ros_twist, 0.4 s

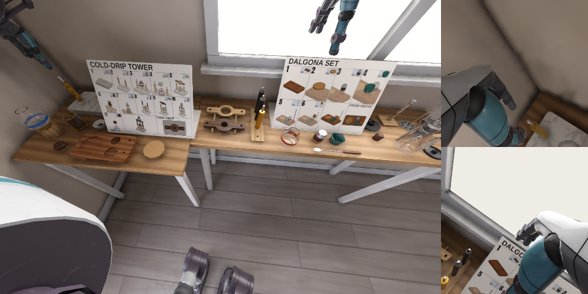R 781 -78 382, -1 1 -100, 94 34 0, 119, tips 21 -14 152, 30 130 154, 6 130 155. L 555 951 235, 1 0 -100, -22 -98 0, 21, tips 22 -29 153, 22 -87 154, 8 -54 92. Base. Camera 220 25 556, 52 19 -83, 35 -94 0

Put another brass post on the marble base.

right_twist: {linear: {x: 0.000, y: 0.000, z: 0.000}, angular: {x: 0.00, y: 0.00, z: 0.00}}
right_gripper: {position: 0.119}
right_thumb: {thumb_x: 0.000, thumb_y: 0.000, thumb_z: 0.000}
right_index: {index_x: 0.000, index_y: 0.000, index_z: 0.000}
right_middle: {middle_x: 0.000, middle_y: 0.000, middle_z: 0.000}
left_twist: {linear: {x: -0.067, y: -0.203, z: 0.050}, angular: {x: 0.00, y: 0.01, z: -0.64}}
left_gripper: {position: 0.021}
left_thumb: {thumb_x: 0.000, thumb_y: 0.000, thumb_z: 0.000}
left_index: {index_x: 0.000, index_y: 0.000, index_z: 0.000}
left_middle: {middle_x: 0.000, middle_y: 0.000, middle_z: 0.000}
cmd_vel: {linear: {x: 0.000, y: 0.000}, angular: {z: 0.000}}
